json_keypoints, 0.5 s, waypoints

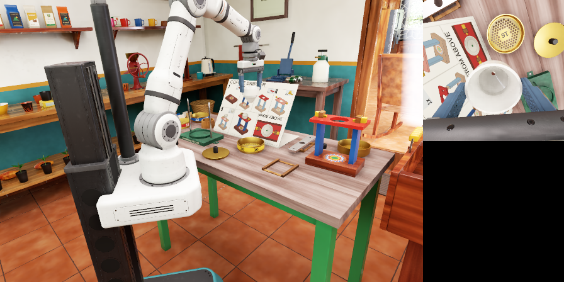R 460 359 263, -1 1 -100, -95 -32 0, 81. Base. Camera 127 -784 477, 11 93 -36, 99 -15 -6
{"arm": {"points": [460.4, 358.2, 382.8, 507.6, 375.5, 262.7, 411.6, 342.9, 263.0]}, "base": [0.0, 0.0, 0.000]}

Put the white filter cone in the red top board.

{"arm": {"points": [578.7, 198.0, 409.1, 624.9, 213.6, 289.2, 532.8, 182.2, 289.1]}}
